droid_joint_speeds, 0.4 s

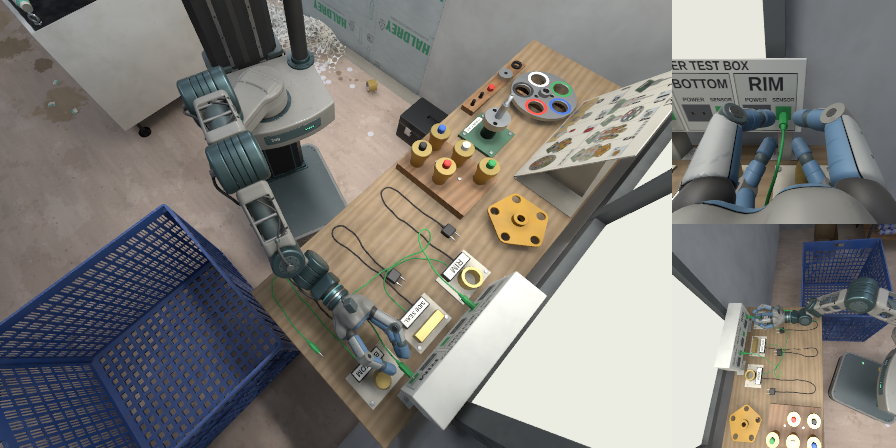R joints 53 -56 68 77 -27 -49 113, 849 15 129, 94 34 -4, 22 -67 -70, 38, tips 0 -29 157, 29 0 157, 0 29 158, -28 0 158. Torso joints 568. Base. Camera 798 -79 834, -36 14 -92, 41 91 -2

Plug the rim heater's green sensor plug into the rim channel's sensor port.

[-0.01, 0.00, -0.01, 0.02, 0.03, -0.01, 0.03, 0.83, 0.000, 0.016, -0.001, -0.017, 0.000, -0.001, 0.000, -0.017, 0.000, 0.019, 0.000, 0.000, 0.000, 0.000, 0.000, 0.000]
